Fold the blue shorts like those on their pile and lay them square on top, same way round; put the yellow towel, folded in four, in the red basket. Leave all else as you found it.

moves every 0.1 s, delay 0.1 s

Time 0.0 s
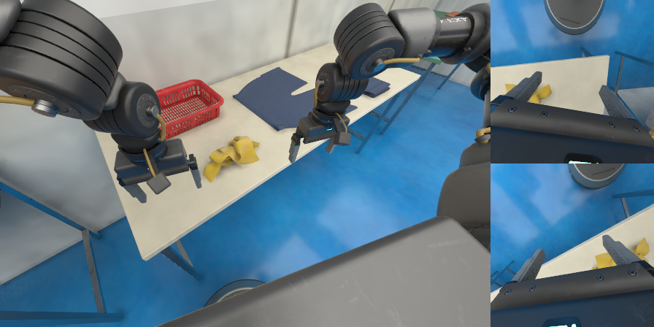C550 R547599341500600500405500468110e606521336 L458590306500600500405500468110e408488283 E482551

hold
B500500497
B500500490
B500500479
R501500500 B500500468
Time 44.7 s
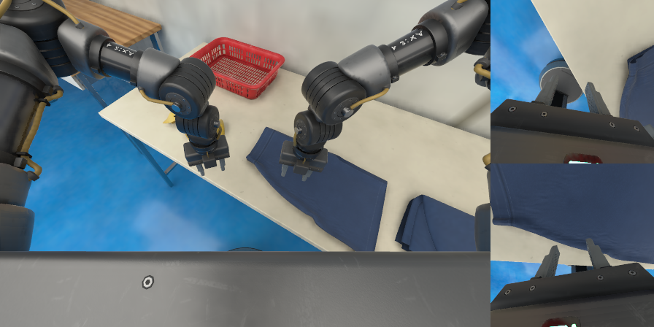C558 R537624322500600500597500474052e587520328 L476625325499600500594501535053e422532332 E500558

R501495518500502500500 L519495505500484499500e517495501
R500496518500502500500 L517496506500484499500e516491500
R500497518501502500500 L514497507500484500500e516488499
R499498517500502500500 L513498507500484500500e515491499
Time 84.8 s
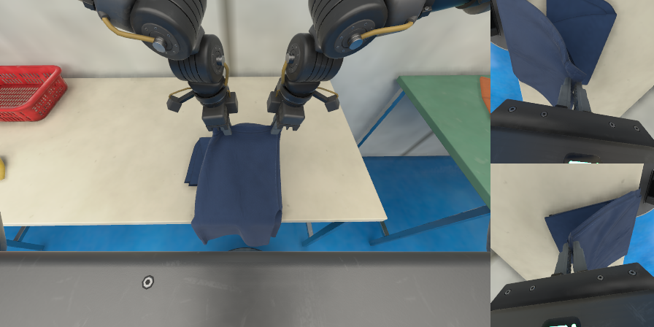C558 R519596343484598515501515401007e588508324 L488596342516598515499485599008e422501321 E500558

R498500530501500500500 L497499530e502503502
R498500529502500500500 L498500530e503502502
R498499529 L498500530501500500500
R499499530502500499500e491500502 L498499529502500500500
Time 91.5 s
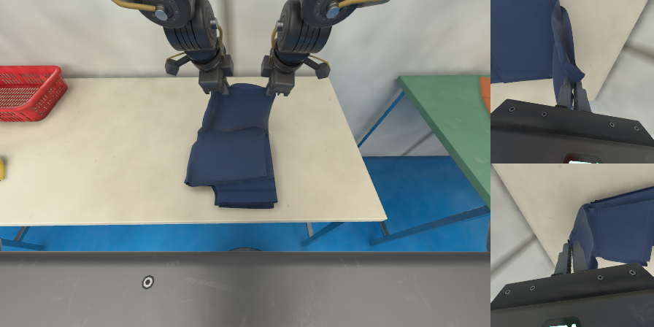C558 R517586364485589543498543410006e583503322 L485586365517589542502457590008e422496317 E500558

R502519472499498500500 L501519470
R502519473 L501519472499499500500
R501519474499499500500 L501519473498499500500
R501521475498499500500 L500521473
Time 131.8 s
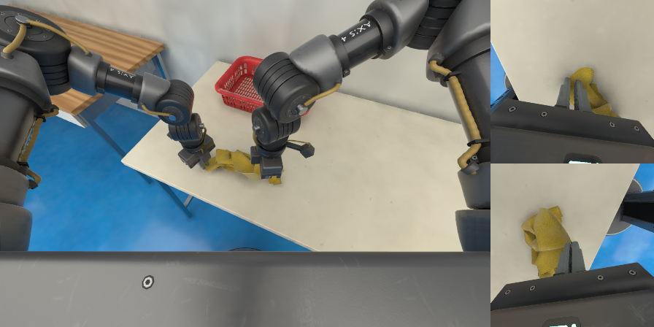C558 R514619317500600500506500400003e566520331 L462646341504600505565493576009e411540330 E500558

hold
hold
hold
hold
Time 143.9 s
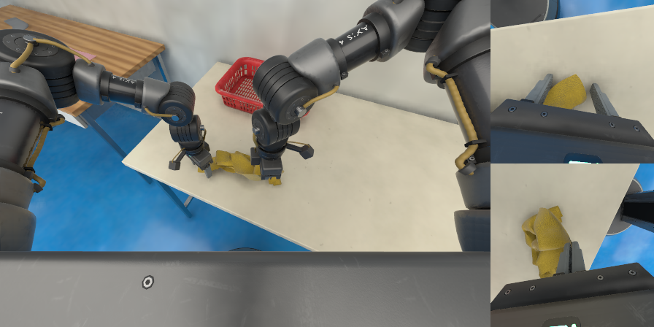C558 R514621317500600500506500400003e566521331 L460648338500600500428500569064e409547330 E500558

hold
hold
hold
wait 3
L500501500500500500490
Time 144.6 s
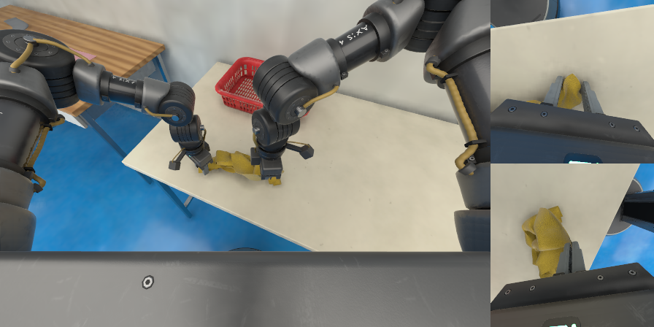C558 R514621317500600500506500400003e566521331 L460648339500600500428500569036e408547330 E500558

L500501500500500500490
L500501500500500500490
L500501499500500500490
hold
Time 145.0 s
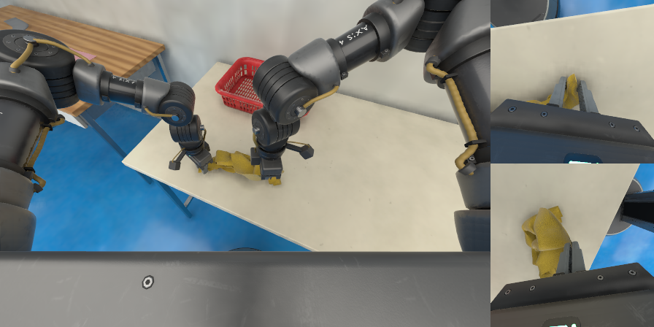C558 R514621317500600500506500400003e566521331 L460648339500600500428500569016e408547330 E500558

hold
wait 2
L499501500500500500492
L499501500500500500492
L499501500500500500495
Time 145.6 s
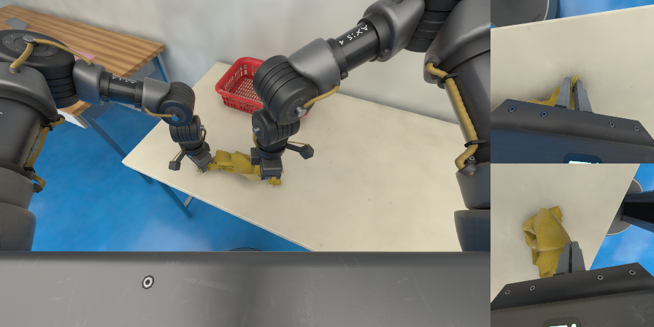C558 R514621317500600500506500400003e566521331 L460648339500600500428500569006e408547330 E500558

hold
hold
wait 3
R501497501 L499493500500502500500
R502493502 L498485499500504500500
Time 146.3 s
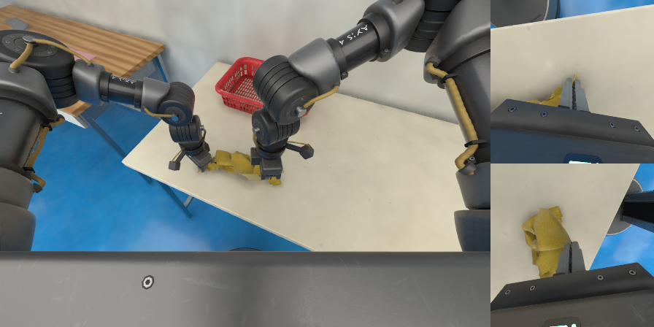C558 R514620317500600500506500400003e566520331 L460647338500600500429500570003e408547330 E500558

R503488502 L498475499500506500500
R504486502 L498471499500507501500
R505483503 L498467499500508500500
R506483504 L498466498500509500500
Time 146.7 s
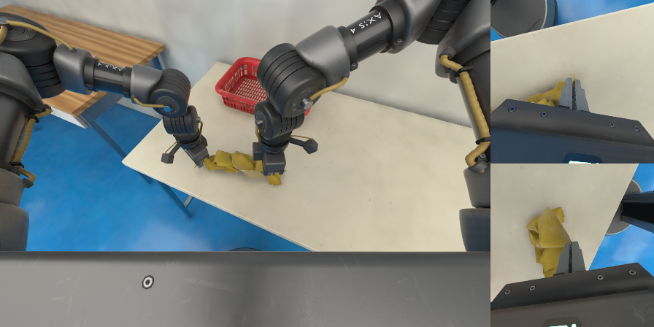C558 R516615318500600500506500400003e569516330 L459636338500600500436500577003e406538329 E500558

R507482505500500501500 L498466498499509500500e497472495
R508482505500500502500 L498466499499509500500e498471494
R509480505501501503500 L498466499500510500500
R510480504501501504500 L499466498500510500500
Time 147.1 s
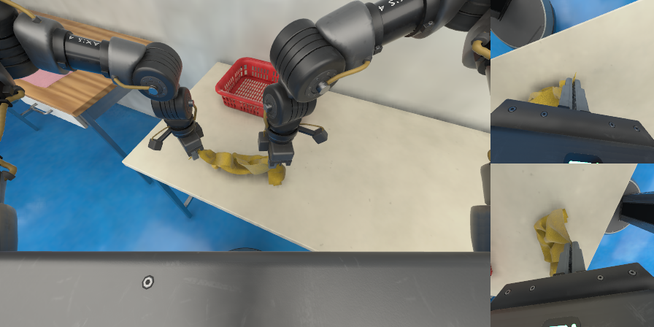C558 R519607321497600500506500400003e576511327 L458622337500600500446500584003e404527326 E500558

R512479504500501505500 L499466498500510500500
R513479504500501505500 L498466498500510500500
R514478504500501505500 L498466498500510501500
R515478504500501505500 L498466498500510501500e500468488
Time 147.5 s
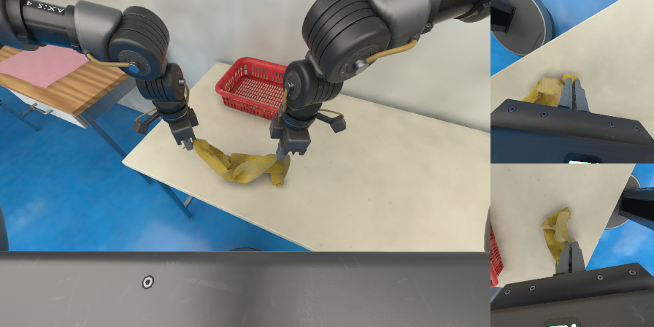C558 R524598322490600501505501400003e589507323 L457608336500600500459500591003e402517322 E500558

R515478504500501505500 L498466498500509500500e502462484
R515476505500501505500 L499466498500509500500
R514475505501501505500e528489481 L498466498500509500500
R514475506501501504500 L497467498501509500500
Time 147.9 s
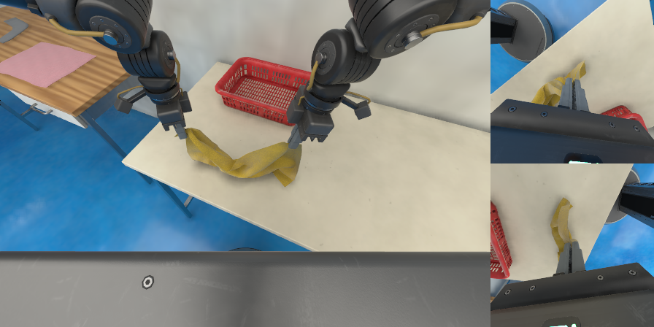C558 R530589324483599501503502400003e601503316 L456594336500600500471500596003e401504316 E500558

R514475507501501504500 L496466497502508500500
R514474507501500505500 L497467496502508501500
R514473507502500505500 L498466496502507501500e501470479
R514472507502501505500 L498466497502507501500e501467475
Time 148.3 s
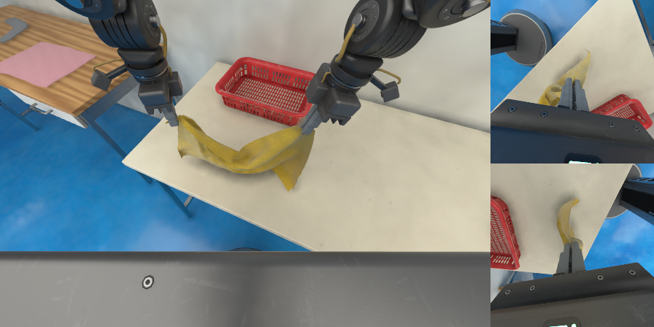C558 R536578327476597503503504400003e612501308 L455580334499600503482497598003e400494309 E500558

R514471507502501505500 L497466496502507500500e499472476
R514470507502500505500 L497466495502508500500
R513470508502500504500 L496467495502507500500
R513472508502500504500 L496470496502507500500
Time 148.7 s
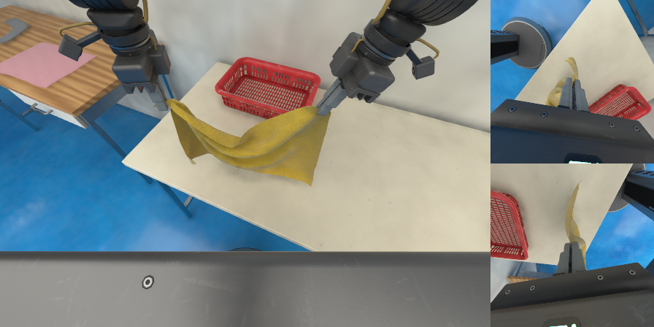C558 R542566330470595506502507400003e620499300 L454567333500600506492494600003e399485300 E500558

R512476507502500504500 L497474496502506500500
R509481505 L498480496502504501500e501485483
R505489502 L499488498501502501500e503489488
Le502495495
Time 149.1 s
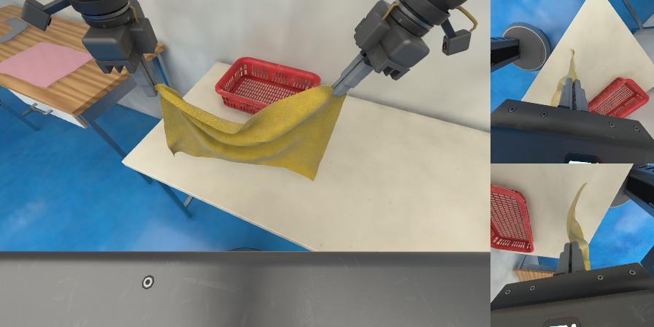C558 R545558333466594508502509400003e624498296 L453558331499600509498491600003e399479294 E500558

hold
R499501501500500501500
hold
hold
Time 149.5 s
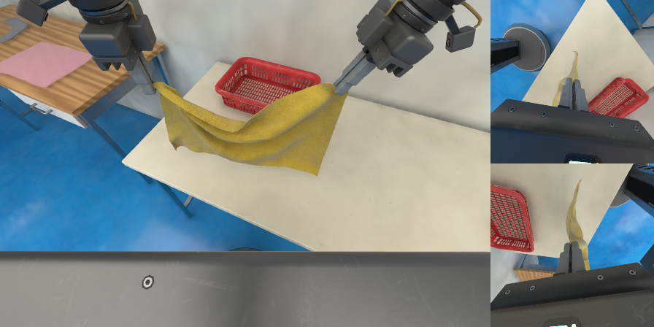C558 R546558332465594507502509400003e625498295 L453558331500600508498492600003e399479294 E500558

hold
hold
hold
hold
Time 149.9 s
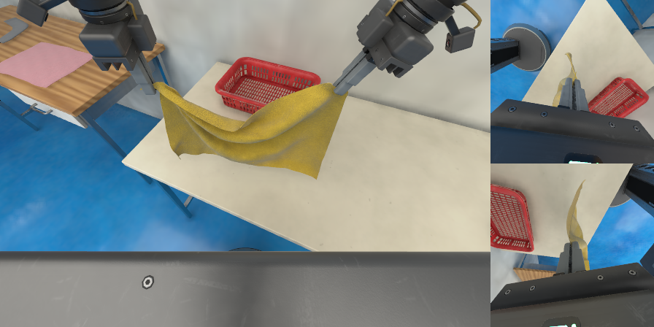C558 R545558332465593508502509400003e625498296 L453558331499600509498491600003e399479294 E500558

hold
hold
hold
hold
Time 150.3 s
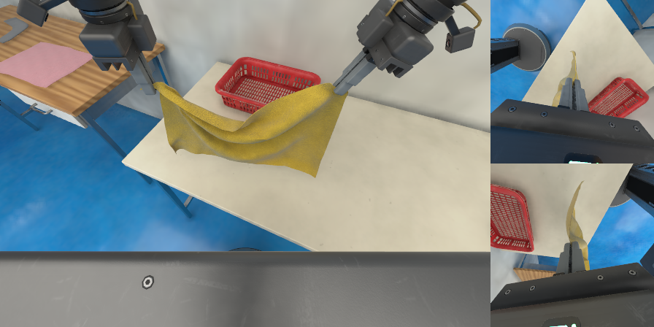C558 R545558332465593508502509400003e624498296 L453558331499600509498491600003e399479294 E500558

hold
hold
hold
hold
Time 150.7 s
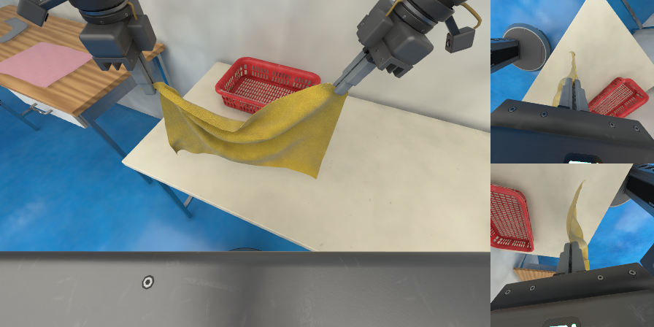C558 R545558332465593508502509400003e624498296 L453558331499600509498491600003e399479294 E500558

hold
hold
hold
hold
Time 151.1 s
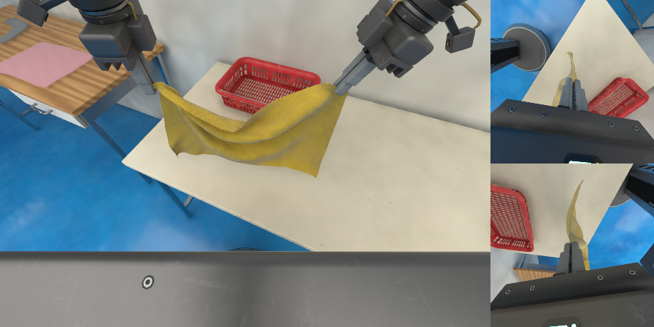C558 R545558332465593508502509400003e624498296 L453558331499600509498491600003e399479294 E500558

hold
hold
hold
hold
hold
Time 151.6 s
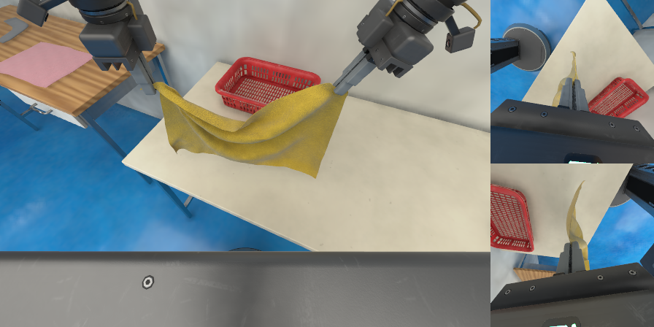C558 R545558332465593508502509400003e624498296 L453558331499600509498491600003e399479294 E500558

hold
hold
hold
hold
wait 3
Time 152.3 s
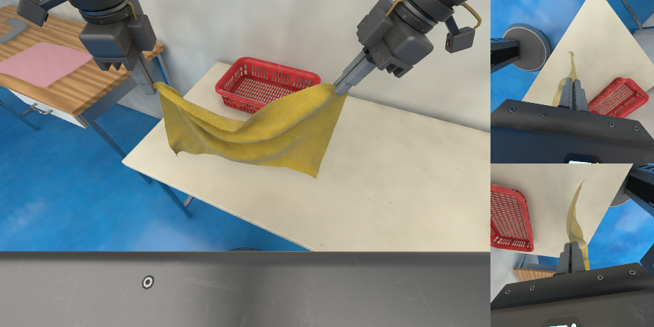C558 R545558332465593508502509400003e624498296 L453558331499600509498491600003e399479294 E500558

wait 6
B500500499
B500500492
B500500479
R501500500500501500500 B500500462
R503500500 L503499500500501500500 B500500447
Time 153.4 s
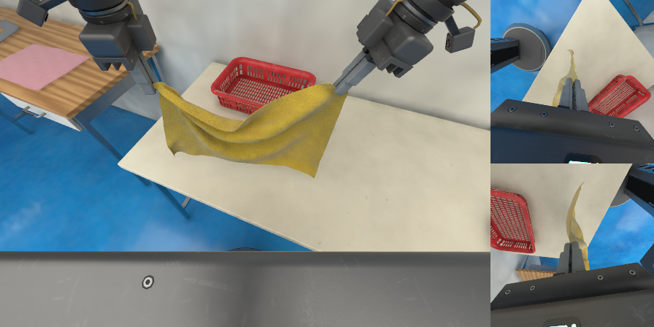C558 R546558332466594508501509400003e625498296 L453558331500600509498491600003e400479294 E500558

B500500435
R503500499 B500500429
B500500425
L500500499 B500500427
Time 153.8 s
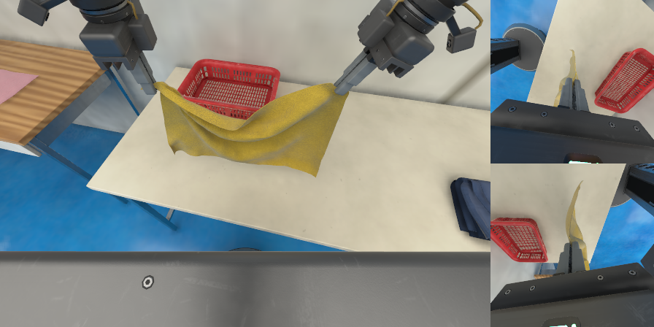C558 R546558332465593508501509400003e625498295 L453558332500600508499492600003e399479294 E500558

B500500433
B500500443
L499500500 B500500457
B500500473
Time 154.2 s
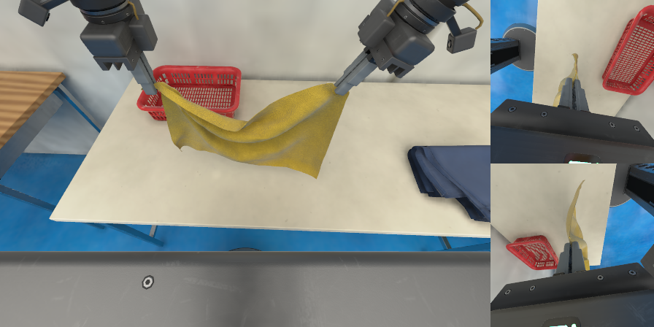C558 R546558332465593508501509400003e624498295 L453558331500600508499492600003e399479294 E500558

R497499500 L497500500 B500500488
L497500499
hold
R499500500
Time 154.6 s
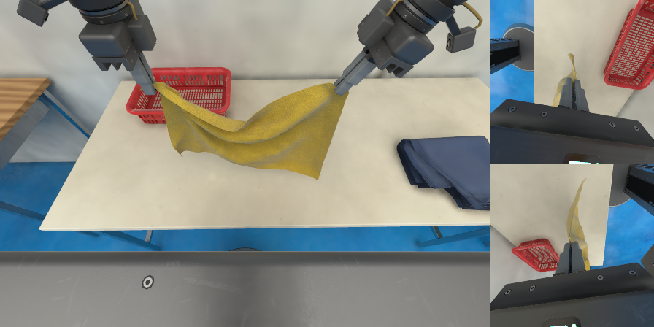C558 R546558332465594508501509400003e625498296 L453558331500600509499491600003e399479294 E500558

hold
hold
L500500500
hold
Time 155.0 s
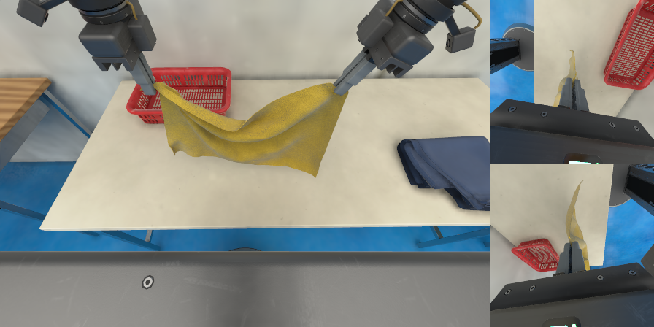C558 R545558333465593508501509400003e624498296 L453558331500600509499491600003e399479294 E500558

hold
R500500500
hold
hold
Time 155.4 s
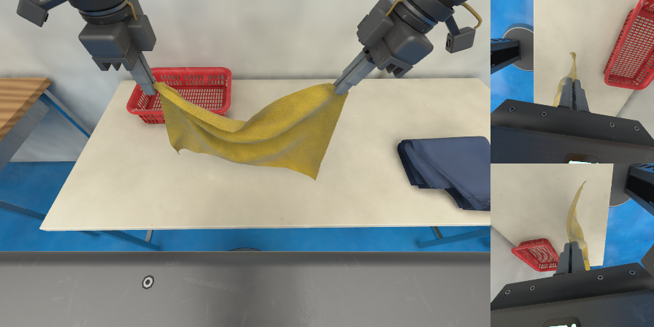C558 R545558333465594508501509400003e624498296 L453558331500600509499491600003e399479294 E500558

R503501495 L497502495
R506503489499500500500 L493504489499500500500
R509505483 L490505483
R510507480498500500500 L488506479499500500500
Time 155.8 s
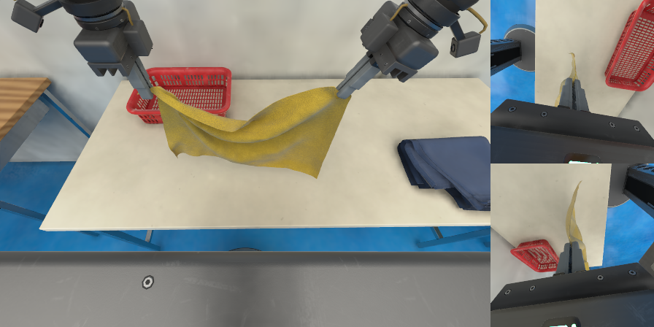C558 R548559329465594507501508400003e627500294 L451559328500600508499492600003e396480293 E500558

R512507478 L487507478498500500500
R512507479498500500500 L487507479
R510506483 L489506482498500500500
R508505486499499499500 L491505486
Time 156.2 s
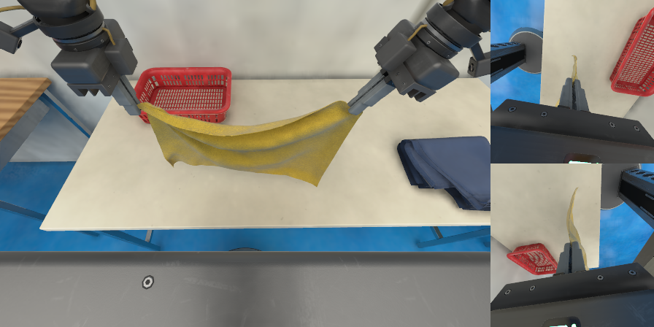C558 R552562321465594505501506400003e633503289 L446562319500600506499494600003e389482290 E500558

R504503492 L495503492
R501501497499500500500 L498501497
hold
hold
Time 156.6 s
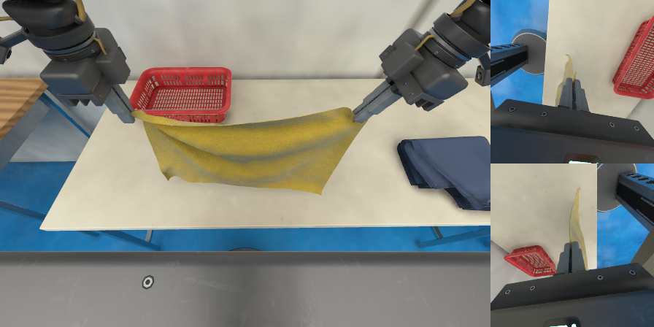C558 R553563319466594504501505400003e634504288 L445563317500600505499495600003e387483289 E500558

hold
hold
hold
hold
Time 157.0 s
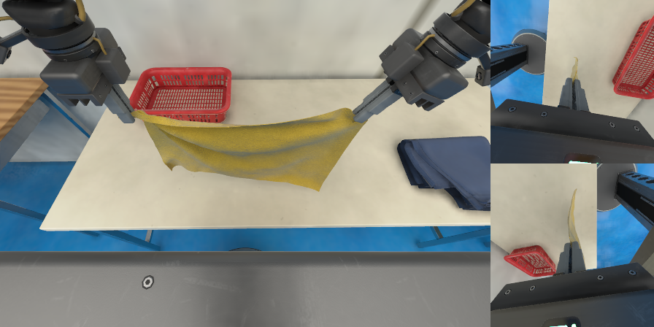C558 R553563319466594504501505400003e634504288 L445563317500600505499495600003e387483289 E500558

hold
hold
hold
hold
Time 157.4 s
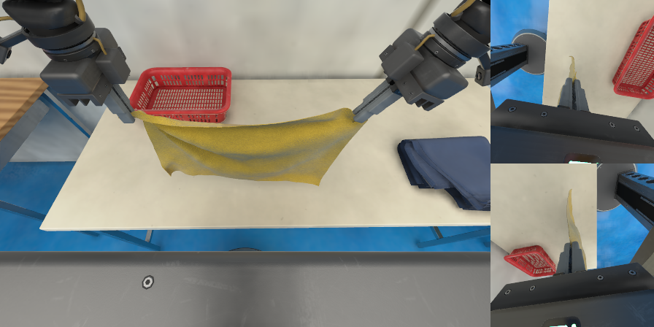C558 R553563319466594504501505400003e634504288 L445563317500600505499495600003e387483289 E500558

hold
hold
hold
hold
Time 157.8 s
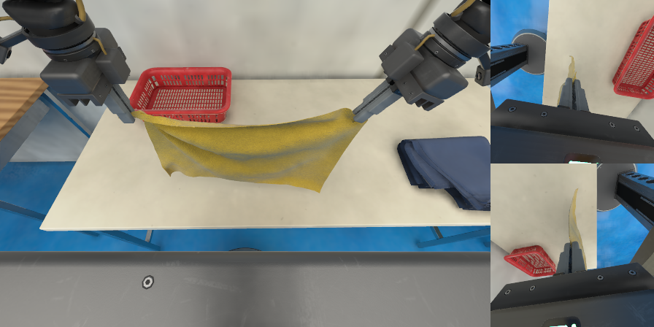C558 R553563319466594504501505400003e634504288 L445563317500600505499495600003e387483289 E500558

hold
hold
hold
hold
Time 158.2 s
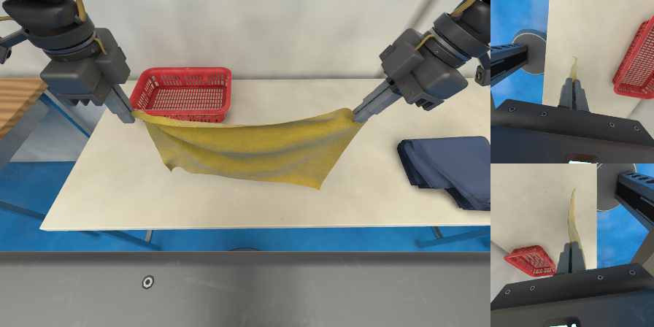C558 R553563319466594504501505400003e634504288 L445563317500600505499495600003e387483289 E500558

hold
hold
hold
hold
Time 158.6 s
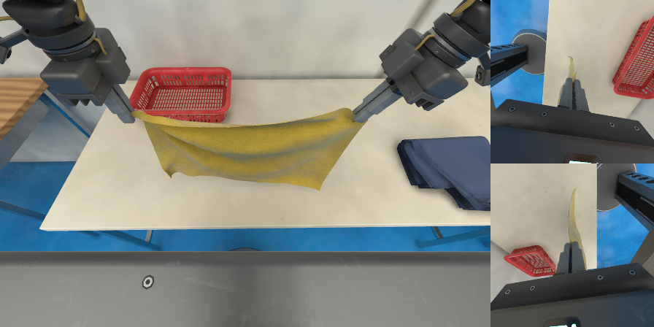C558 R553563319466594504501505400003e634504288 L445563317500600505499495600003e387483289 E500558

hold
hold
hold
hold
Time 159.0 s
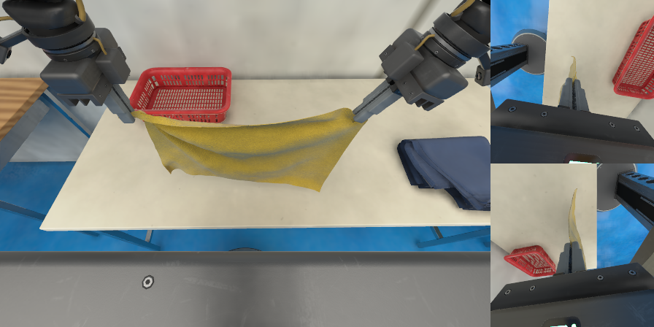C558 R553563319466594504501505400003e634504288 L445563317500600505499495600003e387483289 E500558

hold
hold
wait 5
R501502497 L499502497499500501500
R502505494499500501500 L498504494499500502500
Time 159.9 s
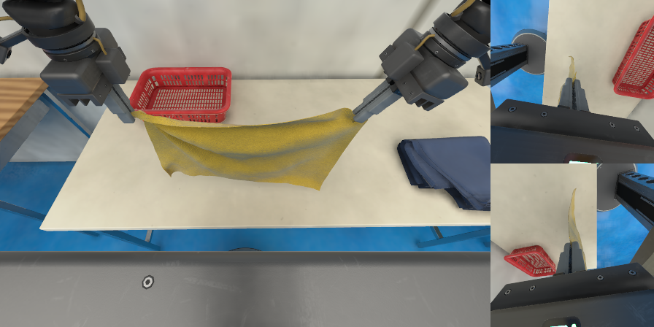C558 R553563319466594504501505400003e635504288 L444563317500600505499495600003e387483289 E500558

R503507491498500503500 L498507491498500504500
R503509489498500503500 L498508489498500504500
R504509489498500503500 L497509488498500505500e508496502
R503509489498500503500 L497509489498500504500e508496501
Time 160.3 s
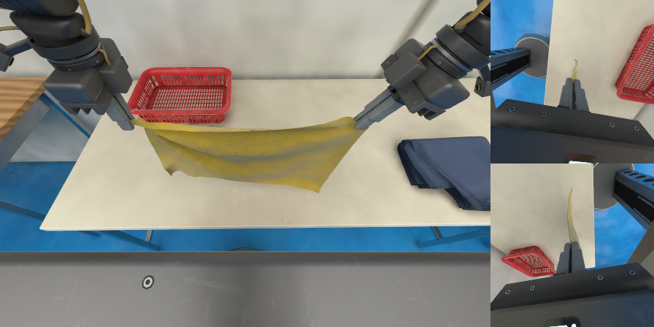C558 R554566315463593502501503400003e638508286 L444566313495600503499497600003e389482290 E500558

R503507490498500503500 L497508490498500504500
R502506492498500502500 L498506492498500503500
R501504496
L499501499
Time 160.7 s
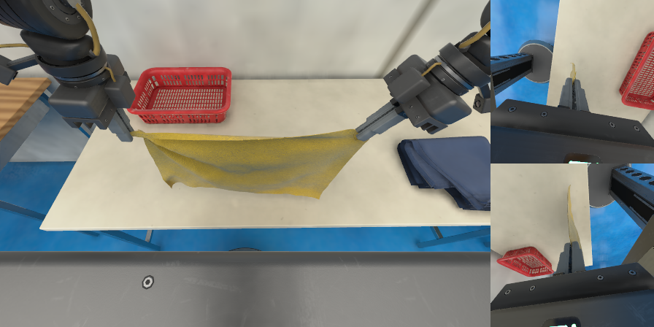C558 R555569311459591500501500400003e641511284 L443569310490599500499500600003e392481291 E500558

hold
hold
R501499499
hold
